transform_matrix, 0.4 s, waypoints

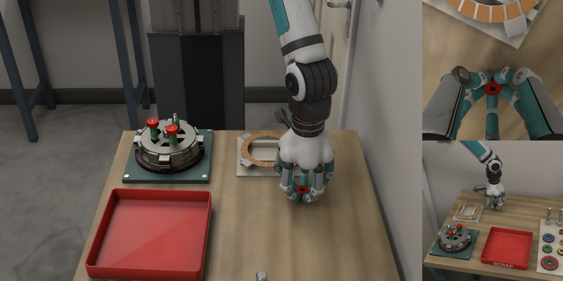R 608 273 872, 0 0 -100, 47 88 0, 19, tips 0 -18 146, 17 -6 146, 10 14 146, -11 14 146, -17 -6 146. Base. Camera 1372 173 1562, -80 -8 -59, -7 100 -5
matrix: -0.882 0.471 -0.002 0.608 0.471 0.882 0.000 0.273 0.001 -0.001 -1.000 0.872; gripper: 0.019; thumb: 0.000 -0.018 0.146; index: 0.017 -0.006 0.146; middle: 0.010 0.014 0.146; ring: -0.011 0.014 0.146; little: -0.017 -0.006 0.146
base: 0.000 0.000 0.000

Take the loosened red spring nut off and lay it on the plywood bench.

matrix: -0.882 0.471 0.003 0.608 0.471 0.882 0.004 0.273 -0.001 0.004 -1.000 0.866; gripper: 0.021; thumb: 0.000 -0.019 0.146; index: 0.018 -0.006 0.146; middle: 0.010 0.015 0.146; ring: -0.011 0.015 0.146; little: -0.018 -0.006 0.146
